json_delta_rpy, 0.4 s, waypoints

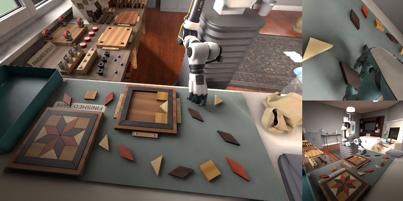R 470 -273 12, 0 0 -100, 100 3 0, 22, tips 16 21 106, 17 73 107, 6 44 74, -10 40 66, -21 39 59. Base. Camera 886 -529 538, -63 6 -77, 8 100 1

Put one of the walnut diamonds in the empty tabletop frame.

{"arm": {"position": {"x": -0.1, "y": 0.0, "z": 0.0}, "rotation": {"roll": -0.2, "pitch": -0.2, "yaw": 0.2}, "grip": 0.16, "thumb": {"thumb_x": 1.0, "thumb_y": 5.0, "thumb_z": 0.0}, "index": {"index_x": 0.0, "index_y": -5.0, "index_z": 0.0}, "middle": {"middle_x": 0.0, "middle_y": 0.1, "middle_z": 0.5}, "ring": {"ring_x": 0.0, "ring_y": 0.2, "ring_z": 0.5}, "little": {"little_x": 0.2, "little_y": 0.0, "little_z": 0.1}}, "base": {"forward": 0.1, "left": 0.2, "turn_left": 0.0}}
